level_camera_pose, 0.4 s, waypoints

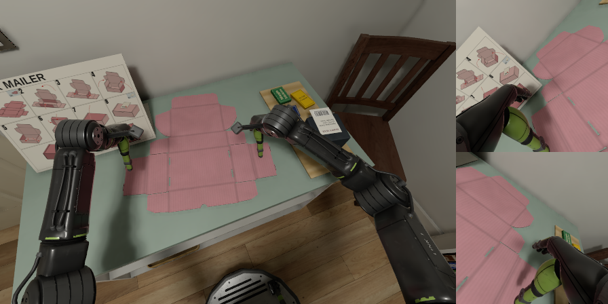R 100 600 385, 2 99 -11, -14 12 98, 96, tips 15 -12 123, 21 106 124, 4 106 125, -13 107 122, -28 104 102. L -298 557 317, 2 99 -12, 14 -13 -98, 96, tips 15 12 123, 21 -106 124, 4 -106 125, -13 -107 122, -28 -104 102. Base. Camera 1471, 0 87 49, 100 0 0
R525650346502599489486512598096t500500500i500500500m500500500r500500500l500500500 L426639329502599488514487402096t500500500i500500500m500500500r500500500l500500500 B500500500

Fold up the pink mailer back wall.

L426650332501599488514488402096
